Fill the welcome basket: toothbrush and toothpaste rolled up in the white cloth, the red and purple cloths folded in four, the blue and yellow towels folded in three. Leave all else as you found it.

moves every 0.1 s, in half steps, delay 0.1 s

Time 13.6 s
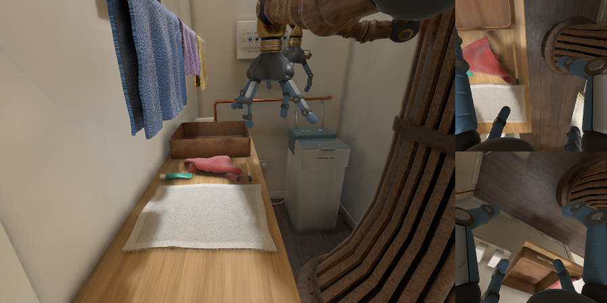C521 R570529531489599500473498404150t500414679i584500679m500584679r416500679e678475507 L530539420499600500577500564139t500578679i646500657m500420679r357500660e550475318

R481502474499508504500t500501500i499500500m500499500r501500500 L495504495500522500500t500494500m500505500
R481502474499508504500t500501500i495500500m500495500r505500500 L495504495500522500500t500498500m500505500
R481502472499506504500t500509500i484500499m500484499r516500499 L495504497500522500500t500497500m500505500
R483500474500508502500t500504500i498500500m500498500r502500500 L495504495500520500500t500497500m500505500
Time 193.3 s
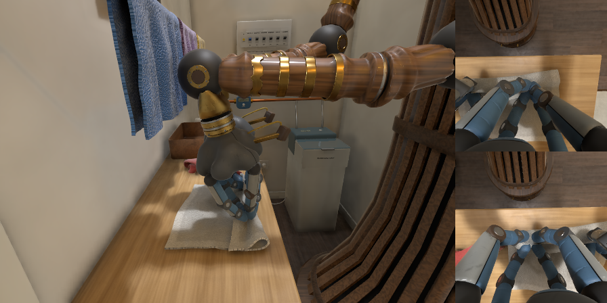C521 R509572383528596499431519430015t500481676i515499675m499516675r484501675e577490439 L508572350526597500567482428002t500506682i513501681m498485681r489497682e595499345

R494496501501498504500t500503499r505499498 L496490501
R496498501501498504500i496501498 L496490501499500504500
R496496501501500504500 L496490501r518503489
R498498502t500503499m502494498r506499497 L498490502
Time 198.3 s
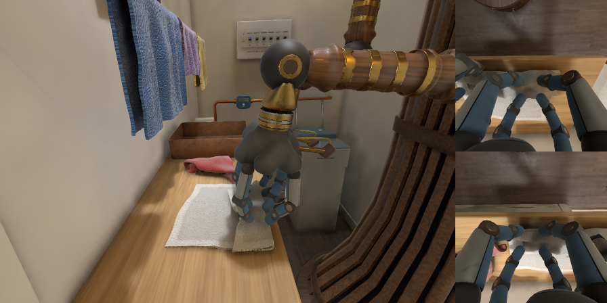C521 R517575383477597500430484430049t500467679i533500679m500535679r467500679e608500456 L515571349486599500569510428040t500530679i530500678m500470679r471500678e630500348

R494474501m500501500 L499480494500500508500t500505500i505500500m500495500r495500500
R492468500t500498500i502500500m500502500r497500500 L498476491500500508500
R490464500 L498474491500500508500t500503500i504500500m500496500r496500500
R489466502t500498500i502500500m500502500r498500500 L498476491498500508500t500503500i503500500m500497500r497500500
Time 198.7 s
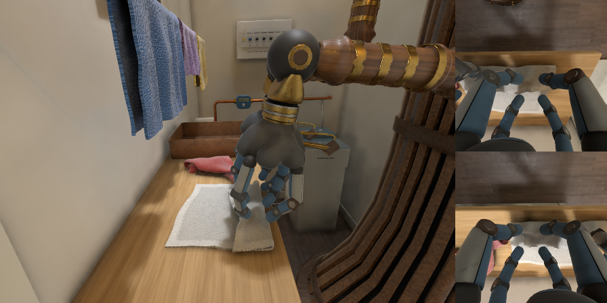C521 R516569383477597500430483430053t500464679i536500679m500536679r464500679e606500456 L514567347480598501568514428050t500535679i534500678m500466678r466500678e633500349

R491472502 L498480491499500506500i503500500m500497500r497500500
R496478501 L499484494501500506500
R498488502 L500490498
hold
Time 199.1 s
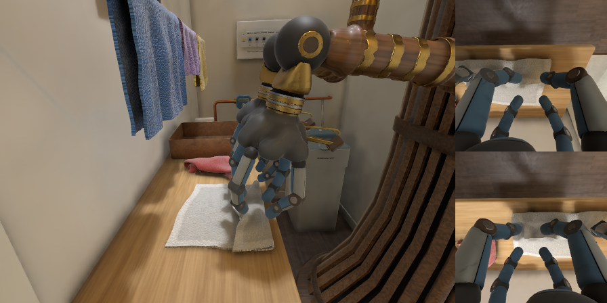C521 R514563383477597500430484430056t500462679i538500679m500537679r463500679e605500455 L513563346476597501567518428055t500537679i538500678m500462678r462500678e635499349

hold
hold
R489498502499500504500 L489500504500500502500
R477500503501500506500 L473500505499500506500
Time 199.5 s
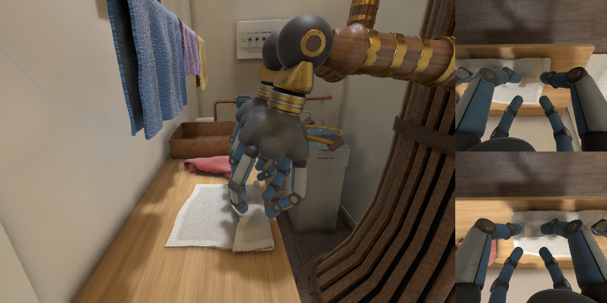C521 R512563383476597500431483430056t500462679i538500679m500538679r463500679e605500455 L512563346475597501567518428056t500537679i538500678m500462679r462500678e634500349

R466502505500500508500 L462502505498498508500
R458504506500500510500i499500500m500499500r501500500 L454504503500498508500
R452504507500500512500t500501500r501500500 L448504504500500510500t500497499i496500499m500504499r504500499
R450504506500500510500r500501500 L444506505500500510500t500500501i499500500m500501500r501500500
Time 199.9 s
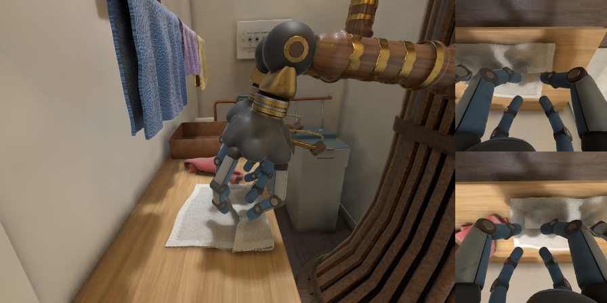C521 R501565384468595501432478430055t500462679i537500679m500537679r463500679e602499453 L500564347468595500566522429053t500536678i536500678m500464678r464500678e628500348

R450504506500500510500r499500500 L444506505500500510500t500498499i497500499m500503499r503500499
R450506506498500510500 L444506503498500508500t500501501i501500501m500499501r499500501
R450506504498500508500 L446506503499500506500t500501500
R454506505 L449508502
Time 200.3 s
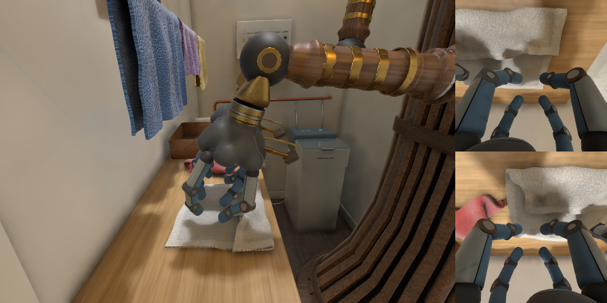C521 R489566385463593501433474430054t500463679i537500679m500537679r462500679e598498451 L487566347464593500565525429054t500537679i537500679m500463679r463500679e618501347

R456508503r501500500 L449510502501500504500
R457510501500500502500 L451510502
R457512501 L451512500
R457514501 L449514500
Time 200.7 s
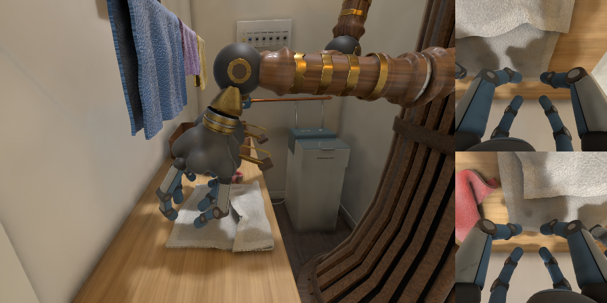C521 R480569385463593501433474430054t500463679i537500679m500537679r463500679e591496447 L476569347463593500565526429055t500537679i537500679m500463679r463500679e607501346

R461514502 L453514501
R467516503 L459514502
R475514501 L471514502
R485514501 L481514502
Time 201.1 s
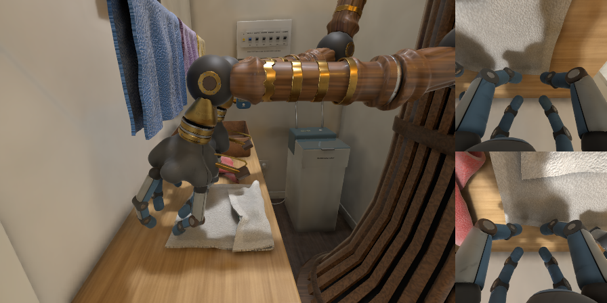C521 R472573386463593501433474430054t500463679i537500679m500537679r463500679e584494444 L466573347463593500565526429055t500537679i537500679m500463679r463500679e597499345

R494512501 L493514503
R502512502 L500510502
R504512503 L502510502
R502512502 L502512502
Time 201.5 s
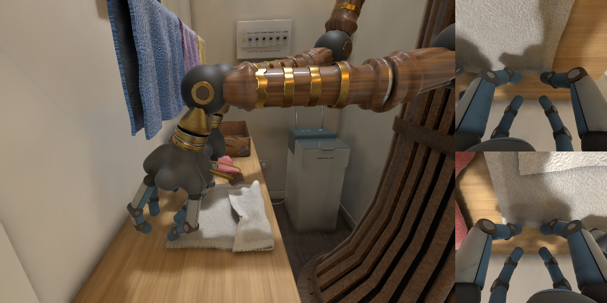C521 R471576386462593501434474430054t500463679i537500679m500537679r463500679e583493443 L465576347462593500565527429055t500537679i537500679m500463679r463500679e596499345

R500510502 L502510502
R502508502t500502500i498500500m500498500r502500500 L502508502t500498500i498500500m500502500r502500500
R502504502t500503499i495500498m500495498r505500498 Lt500498499i496500498m500505498r504500498
R502504502t500507498i490500496m500489496r511500496 L504506501t500495498i490500496m500510496r510500496
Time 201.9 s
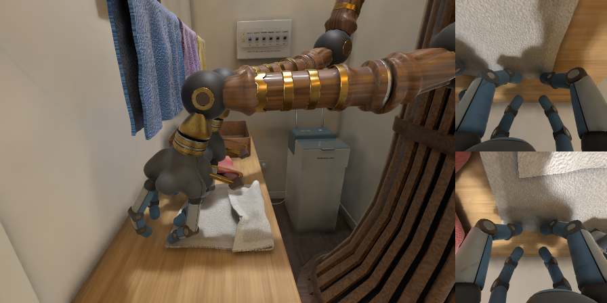C521 R471578386462593501434474430050t500465678i535501678m500535678r465500678e583493443 L465578347462593500565527429051t500535678i535500678m500465679r465500679e595499345

R502504502t500509496i486499494m500485494r515500494 Lt500491497i486500494m500515494r515500494
R502504500 L504504501
R504502501t500505499i493500498 L504504503i493500497
R504500501t500500501i500500501m500500501r500500501 L504502503498500498500t500500501i499500501m500501501r501500501
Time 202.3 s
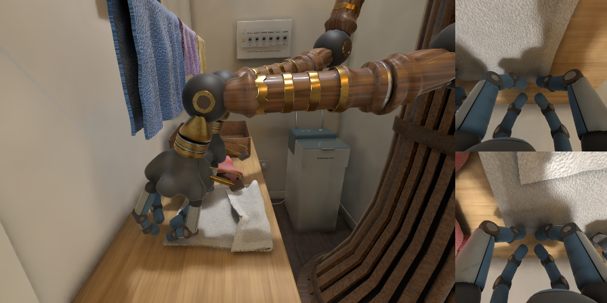C521 R471579386462593501434474430027t500474675i522500673m500521673r479500673e583493443 L465579347462593500565527429028t500526675i522500673m500479673r479500673e596499345

R506502501t500502500i497500500m500498500r502500500 L505502503t500506504i510500506m500491506r491500506
R505502503500500498500t500503499i496500499m500497499r503500499 Lt500503504i506500506m500494506r494500506
R505502503m500496499r504500499 L506504501i503500504m500497504r498500504
R504502501t500502500m500497499 L508506502t500500503i500500502m500503501r503500501
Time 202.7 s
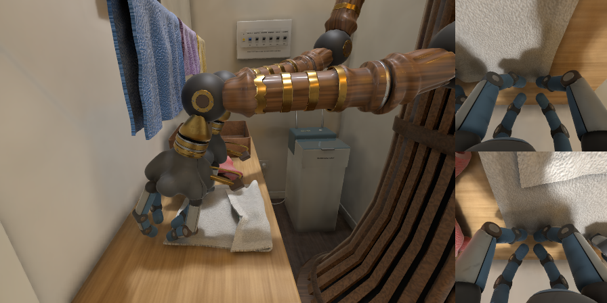C521 R472579386463593501433474430022t500477674i518500673m500519673r481500673e582493443 L466579347463593500565525428033t500525677i525499677m500472679r473500679e595499345

R504502501i498500500m500498500r502500500 L508508502t500499502i498501502r504500500
R504500501t500501501m500498500r502500500 L508508502500500498500t500499502i498501502m500505500r505500500
R504502501t500501501i498500500m500498500r502500500 L508510502i500502501m500501499r501500499
R506502501498500498500i498500500m500498500r502500500 Lt500499500i497502498m500508497r507500497
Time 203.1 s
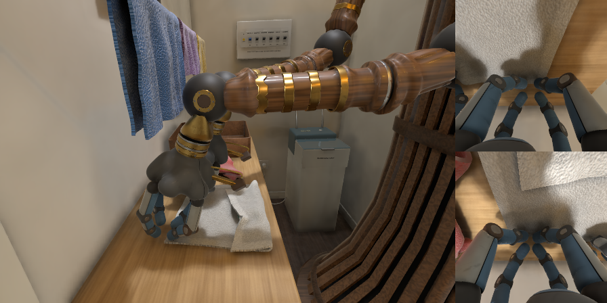C521 R472580386463593501433474430016t500480674i517500673m500516673r484500673e583493443 L467579347464593500565525428024t500520677i521498678m500477679r477500679e595499345

R506502501t500501501i497500500m500497500r503500500 L508510502t500496498i492502496m500513494r513500494
R504502501 L508508502500500498500t500494497i489502494m500515493r515500493
R506502501t500501500i497500499m500497499r503500499 L505506503
R506502501t500501500i497500499m500497499r503500499 L505504503
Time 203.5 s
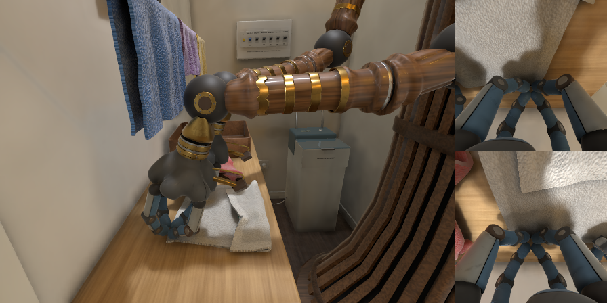C521 R473580386464593501433475430011t500483674i514500672m500513673r486500673e583493443 L468580347465594500566524428005t500514674i513500673m500489674r489501674e596499345

R506502501500500498500 Li496500498
R506502501 L506502501
R506500501t500500501i498500500 L506502501
R506500501r502500500 L506502501500500498500
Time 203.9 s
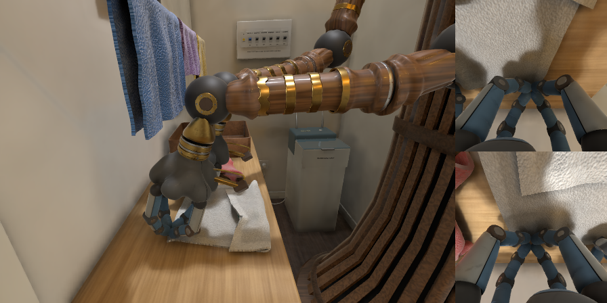C521 R474580386465594501433476430008t500485673i512500672m500512672r488500672e583493443 L468580347465594500565524428005t500513673i512500673m500489673r489500673e596499345

Rm500498499 Li496500499
Rt500500501i498500499m500497499r503500499 L504502501
R504500503
Ri497500499 Lt500500501m500505498
Rt500500501m500496499 L504502501
Rr503500499 Lr505500498
Ri497500499 Lt500499500i496500498
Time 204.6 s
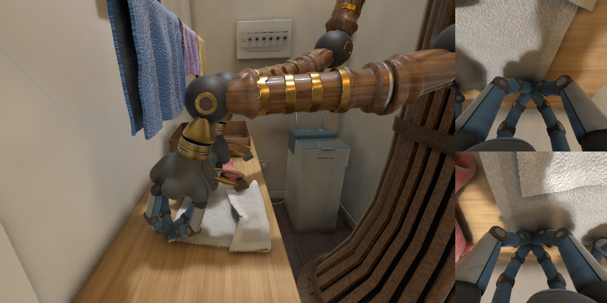C521 R474580386465594501433476430005t500487674i511499673m500511673r488500673e583493443 L469580347466594500566524428004t500512674i512500674m500489674r489500674e596499345

Rt500501500i496500498m500496498r504501498 Lm500506497r506500497
Li495500498
Rr504501498
Rm500495498
Rt500501500 Lt500499500
hold
Rr505500498
R496502501 L498502502r507500497
R490502500500500502500i496501499 L494502501500498502500m500507497
R484502501499500504500i495501498 L487504502501498504500
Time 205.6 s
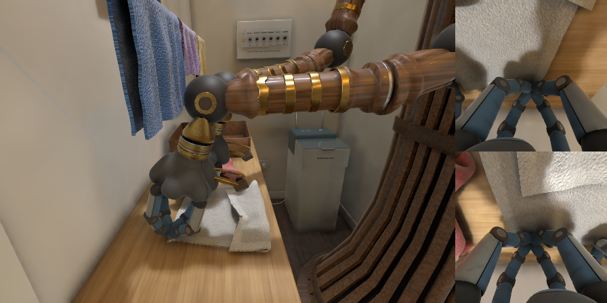C521 R473580386465594501433475430004t500488674i511499673m500511674r489499674e582493443 L468580347465594500566524429004t500513674i512500674m500489675r489500675e596499345

R479500502499500504500t500501500 L485504501501500506500t500498499i494500497
R477500502499500504500m500495497 L485502501m500507496
R479502502499500506500m500494497r505501497 L485502501499500506500
R485502501501500506500t500502499 L487504502501500506500
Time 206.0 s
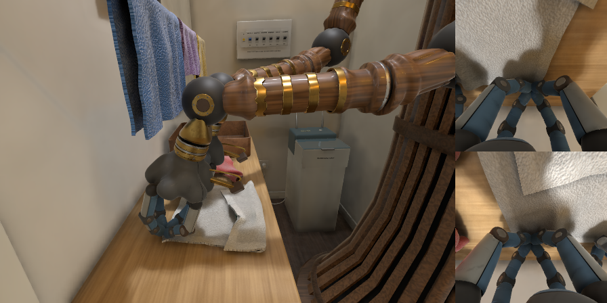C521 R469580385462592501434473430004t500488674i511499674m500511674r489500674e580492442 L464580347462592500565527429004t500512674i511500674m500489675r489501675e594499345

R491500502501500506500 L495502503501500506500
R497498504r506500497 L500498502499500506500
R502494502499500504500 L502496502499500506500
R502488502499500506500 L502490500
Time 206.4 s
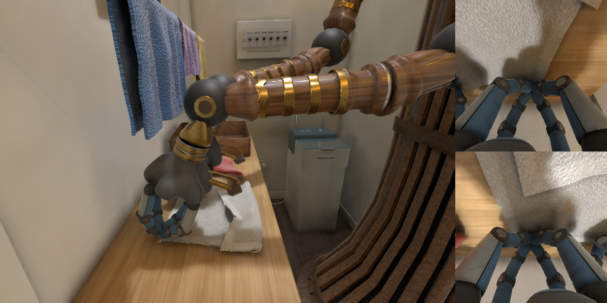C521 R468580385459591501435471430004t500487674i511500674m500511674r489499674e581492442 L464580347458591500564529429004t500513675i511501674m500490675r489501675e596499345

R504482503499500506500 L504482501501500504500r507499496
R505478503t500502499 L506480501501500506500
R504478501501500504500 L508480502t500497499
R504484501501500504500t500497504i504501505m500504505r496501505 L506482501500500502500
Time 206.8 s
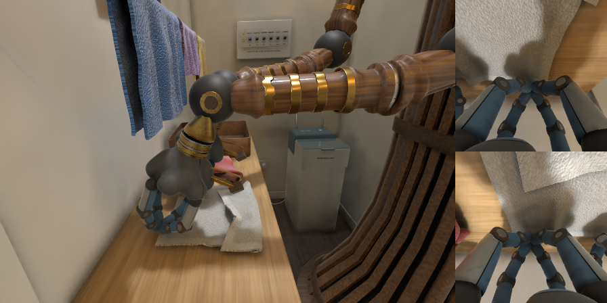C521 R468576386456590501436469430004t500487675i511499674m500511674r489499674e583493444 L464576347456590500563531429004t500513675i511501674m500490675r489501675e599500345

R504488503 L504486501500500502500t500502504i503499505m500498504r498499504
R504492503500500502500t500500503i502500503m500501503r499501503 L502492502
Rt500503501i497500501m500496501r504500501 L502496502t500500503i501500503m500500503r500499503
Rt500505500i496500500m500495500r505500500 Lt500496500i496500500m500504500r504500500
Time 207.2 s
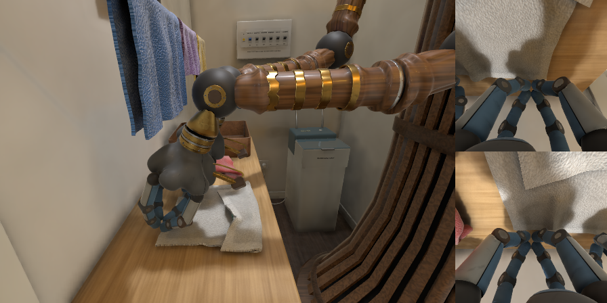C521 R468574386455589501436468430007t500487679i513500679m500513680r487500680e585494444 L464575347455589500563532429008t500514679i514500679m500487679r487500679e600500345

Rt500505500i495500500m500494500r506500500 Lt500495500i494500500m500506500r505500500
Rt500505500i494500500m500493499r507500499 Lt500494500m500506500r506500500
Rt500500499i500500499m500500498r500500498 Lt500500499i500500499m500499499r500500499
R504498503496498499500r499500498 L502498500504502501500m500499498
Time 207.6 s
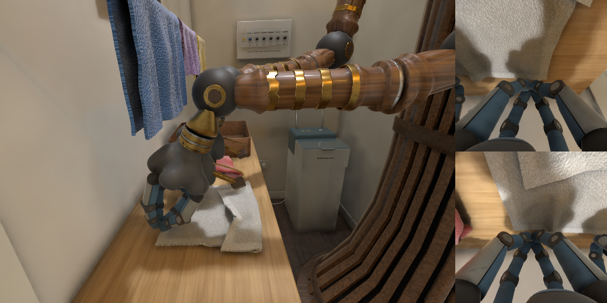C521 R468574386455589501436468430004t500488680i512500681m500512681r488500681e585494444 L464574347455589500563532429005t500512680i513500681m500488681r488500681e600500345

R503498505492496500500t500501498i499500498m500499498r501500498 L504498501506504499500t500499498i498500498m500501498r501500498
R502500509490496500500t500498499i502500499m500502499r498500499 L504498499509506498500t500502499i502500499m500498499r497500499
R504500509488494498500t500498500 L503498496513506498500t500502500
R505500507486492497500t500495500i504500500m500504500r495500500 L503498496515506499500t500504500i504500500m500495500r495500500
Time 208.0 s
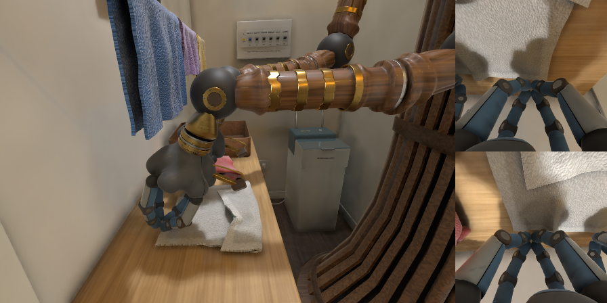C521 R469574386456589493438464430008t500486679i514500678m500514679r486500679e587495447 L465575347456590508561536429009t500514679i514500679m500486679r486500679e600500345

R505498507486492497500t500497500m500503500r497500500 L504498499515508499500t500502500i503500500m500497500r497500500
R504498509484494499500t500495500i505500500m500505500r495500500 L505498497515508497500t500505500i505500500m500495500r495500500
R504498509482494498500t500498500i503500500m500503500r497500500 L505498497517508497500t500502500i503500500m500497500r498500500
R502498509482492496500t500495500i506500500m500506500r494500500 L504498499517508497500t500505500i506500500m500494500r494500500
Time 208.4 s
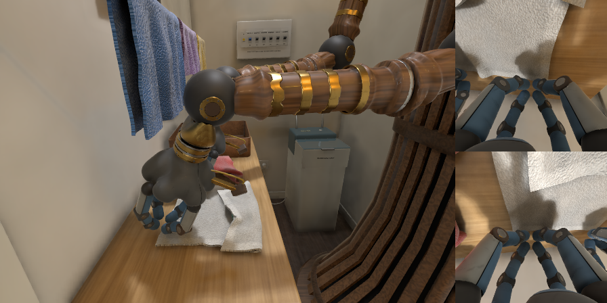C521 R469574387458589480441457432018t500481679i518500679m500518679r482500679e590497451 L465574347459589521557543430018t500519679i518500679m500482679r482500679e598500343

R502498509482492496500t500498500i503500500m500503500r497500500 L504498499517508495500t500502500i503500500m500497500r497500500
R505502507482492496500t500495500i506500500m500506500r494500500 L503498496517508495500t500506500i506500500m500494500r494500500
R503500507483492494500t500497500i503500500m500503500r497500500 L503498496515508495500t500503500i503500500m500497500r497500500
R503498505485492495500t500494500i506500500m500506500r494500500 L504500499515506495500t500506500i506500500m500494500r494500500
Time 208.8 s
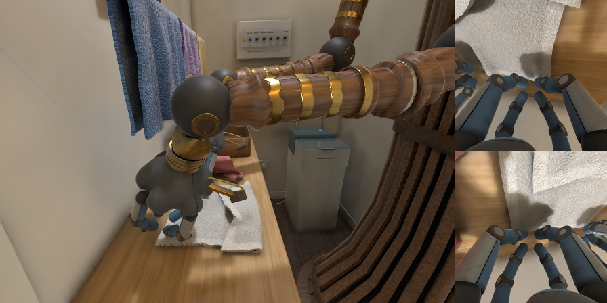C521 R470574388463586466444450434027t500476679i524500678m500523678r476500678e591497454 L466574346463586535555550433028t500524679i524500678m500476679r477500679e594499341

R501498504487494495500t500497500i503500500m500503500r497500500 L502498500515506495500t500502500i503500500m500497500r497500500
R501500504487494495500t500495500i506500500m500506500r494500500 L502498500513506495500t500505500i506500500m500494500r494500500
R501498504485494493500t500497500i503500500m500503500r497500500 L500496500514506493500t500503500i503500500m500497500r497500500
R501496504486496491500t500495500i505500500m500506500r494500500 L500496500514504491500t500506500i505500500m500494500r494500500
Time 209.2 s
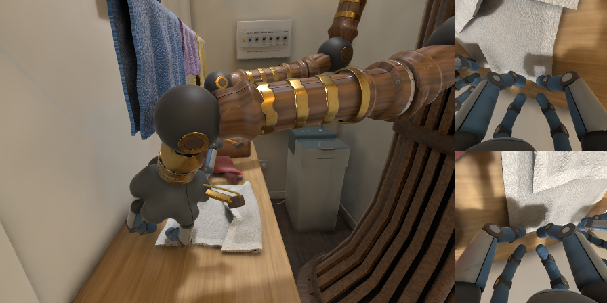C521 R470574388468584456445445437038t500471679i529500678m500529678r471500678e589497455 L466574347469583546554555436038t500529679i529500678m500471679r471500678e588497339

R500494502486496489500t500497500m500503500r497500500 L502496500514504491500t500503500m500497500r497500500
R502494502484494489500t500495500i505500500m500506500r495500500 L502494502515506489500t500505500i505500500m500495500r495500500
R502494502484494489500t500497500m500503500 L500492502513506486500t500503500
R500494500486496487500t500495500i505500500m500505500r495500500 L500492502513504486500t500505500i505500500m500495500r495500500
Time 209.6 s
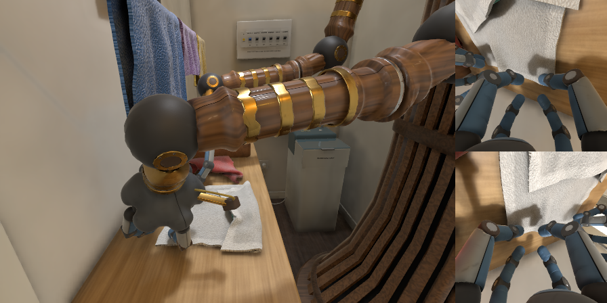C521 R470573388477580445442443442048t500466679i534500678m500534678r466500678e585496455 L466573347478580555557557440048t500534679i534500678m500466679r467500678e580495336

R500494502487498485500t500497500 L500494502513504486500t500503500
R500494502487498485500t500495500i505500500m500505500r495500500 L502494502513502486500t500505500i505500500m500495500r495500500
R502494500489496485500t500497500 L502494502511502486500t500503500
R502494500490496488500t500495500i505500500m500505500r495500500 L502496502509502486500t500505500i505500500m500495500r495500500
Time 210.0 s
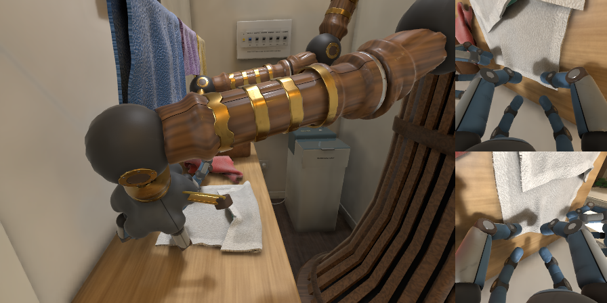C521 R470572387487577437437444446058t500461679i539500678m500539678r461500678e579493454 L466573347488576563562556445058t500539679i539500678m500461679r461500678e572491333

R500496502492498488500t500497500 L499494504507502487500t500503500
R502496502494500489500t500495500i505500500m500505500r495500500 L501494504504502489500t500504500i505500500m500495500r495500500
R502496500496500489500t500497500 L501494504504500491500
R502500500498500491500 L503498505502500490500t500503500m500497500r497500500
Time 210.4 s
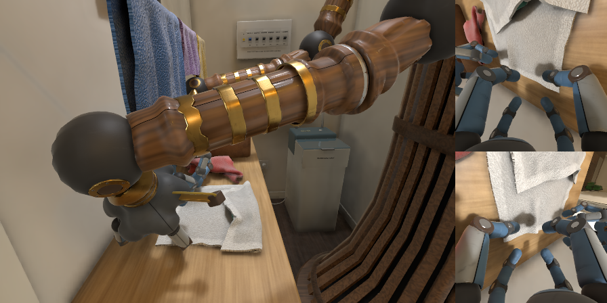C521 R470572387493574433432447448068t500456679i544500678m500544678r456500678e574491454 L466572348495574567567553447068t500544679i544500678m500456679r456500678e565488331

R500502500500500492500t500498500i502500500m500502500r498500500 L501500504500500492500i502500500m500498500r498500500
R500504500500500492500t500499500 L499504504499500494500
R500506500500500492500t500499500 L499508504499500494500t500501500m500499500r499500500
R500508500501500494500 L499508504499500494500
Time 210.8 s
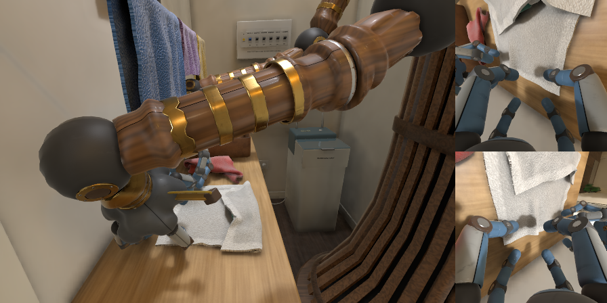C521 R470573387498574433429452449071t500454679i545500678m500545678r455500678e569489453 L466573348499574567570549447072t500546679i545500678m500455679r455500678e561485330

R500508500501500494500t500499500i501500500m500501500r499500500 L501508504499500494500t500501500i501500500m500499500r499500500
R500506500 L500506502499500496500
R500504500500500498500 L500504502499500496500
R502502502500500498500
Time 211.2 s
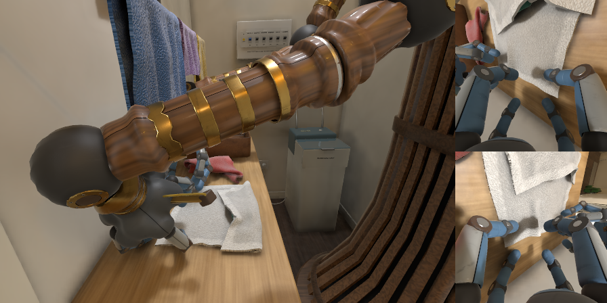C521 R469575386501574433428454448072t500454678i546500678m500546678r454500678e566487452 L465575349503574567572545447072t500546678i546500678m500454679r454500679e557482329

hold
Lt500502501
Rt500498501
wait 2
R504500503t500501501i498500501m500498501r502500501 L504500503t500499500i498500500m500502500r502500500
R505500503t500502500i497500500m500497500r503500500 L506500501i497500499m500503499r503500499
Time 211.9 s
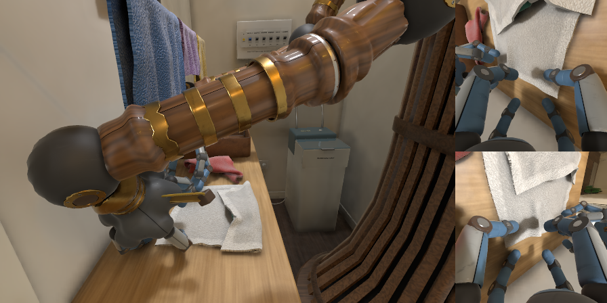C521 R469575386501574433427455448070t500456679i546500679m500546679r454500679e565487452 L465575349503575567572545447071t500544678i545500678m500454679r455500678e556482329

R505502503t500506498i491500497m500491497r509500497 L506500499t500494499i492500498m500509498r509500498
R505502503t500504500i496500500m500496500r504500500 L506502499t500497501i497500501m500504501r503500501
R507502506t500503501i497500501m500497501r503500501 L508502500t500497501i498500501m500503501r502500501
R507502506t500500501i499500500m500499500r501500500 L508500500t500497501i498500501m500503501r502500501
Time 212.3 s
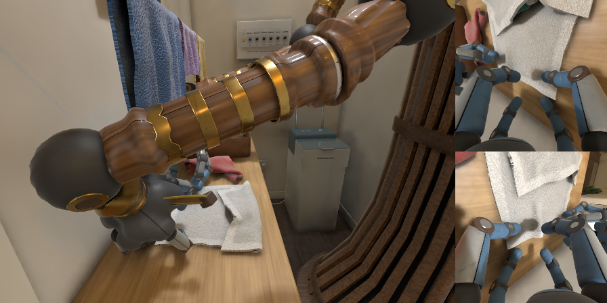C521 R470576387501574433427455448060t500461678i541500678m500541678r459500678e566488452 L466576348503574567572545447060t500539678i541500679m500459679r459500679e557483329

R507502506t500505498i490500497m500491497r510500497 L508502500i496500500m500504500r504500500
R507502506t500503500i496500500m500496500r504500500 L508502500t500497500i496500500m500505500r504500500
R507502506498500498500t500502501 Li496500500m500504500r504500500
R505502505t500501502i499500502m500499502r501500502 L506502501t500497501i496500500m500505500r504500500
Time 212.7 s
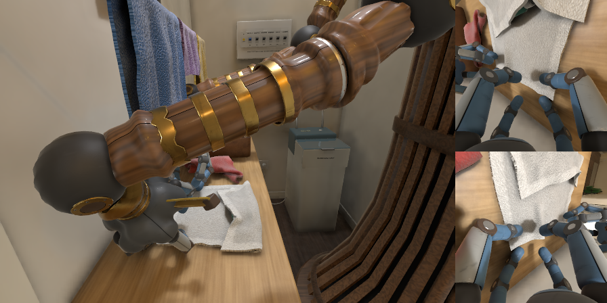C521 R471577388502574433427455449050t500466678i536500678m500536678r465501678e567488453 L467577347503574567572545447049t500534678i537500679m500465679r464500679e558483329

R505502503t500502502i497500501m500497501r503500501 L506502499i496500500r504500500
R507502504t500503501i496500500m500496500r503499501 L508502500t500497501i496500500m500505500r504501500
R507502504t500503501i495500500m500495500r504499500 L508502500500502498500t500498501i496500500r504501500
R507504504t500502499i494500498m500494498r505499498 L506502499t500497501i496500500m500505500r504501500
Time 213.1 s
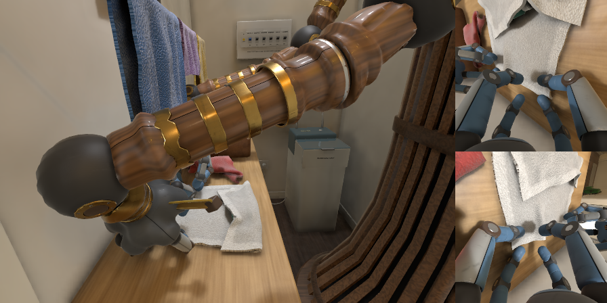C521 R472577388502574433427455448040t500472678i531500679m500531679r470501679e567488453 L468577347504574567572545446038t500528678i532500679m500470679r469499678e558483328

R505504503t500507497i488500495m500488495r512499495 L504502499i496500500r504501501
R505502503500500498500t500510495i482500492m500483492r517499492 L506502499t500498501i495500500m500505500r503501501
R505502503 L506502499i495500500r504501501
R505502503t500505498r508500497 L506502501500498498500t500498501i495500500m500504500r504501500
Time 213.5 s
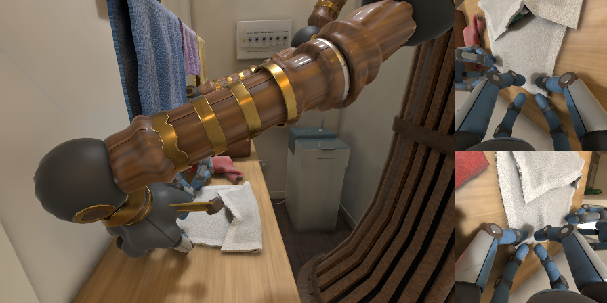C521 R473578389503574433426456448016t500481674i515500672m500516672r484500672e567488453 L469578346504574567572544446030t500524678i527500679m500474679r474499679e558483328

R505500503i497500499 L508504502t500501500i499500499m500502499r501501499
R505500503500500498500t500502500m500498500 L508504500t500496498i492500496m500509496r507501496
R507502504t500503499i499500500m500498500r503499499 Lt500492496i486500493m500515492r513501493
Ri498500500m500498500 L506502501500500498500t500490495i484500492m500517491r516501492
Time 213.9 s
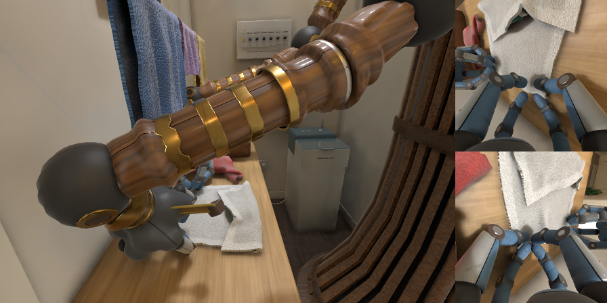C521 R474579389504574433426457448011t500483674i513500671m500513671r487501672e568488453 L470579346505574567573544447012t500518676i516500674m500486674r481497676e558483328

R504500503498500500500t500503499m500497499r503499499 L504500501t500494498i492500497m500508496r512502495
R504500503r503499499 L504500501r506503497
Ri498500499 Li498499499m500502499r506503497
Rt500503499m500497499r504499499 Lt500496498i496499499m500504499r507503497
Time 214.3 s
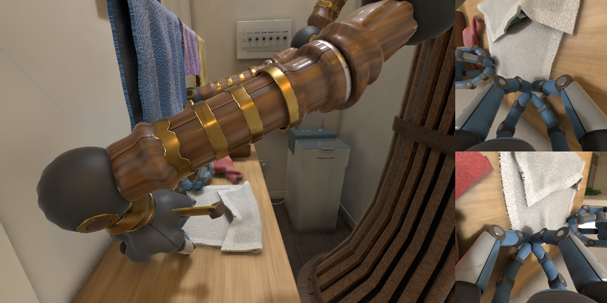C521 R474579389504574433426457449009t500484674i512499671m500513671r487501672e568488454 L470579346505574567573543447006t500515675i512501673m500489672r485497674e557483327

Ri498501499 Lt500495498i495499498m500505498r508503496
Ri497501499 Lr509503496
Rt500503499m500496499r504499498 Lt500494497i495499497m500506497r510503495
Rt500504499 Li494499497
Rr505499498 Lt500494497
Ri496501499m500495498 Lm500506497
Rt500504498r506498497 Lr510503495
Rr506498497 Lt500493497m500507497
Rt500505498i496501498m500494497
Lt500493496r511503494
R504496501500500502500r507498497 L504496503500500502500t500493496i493499496m500507496
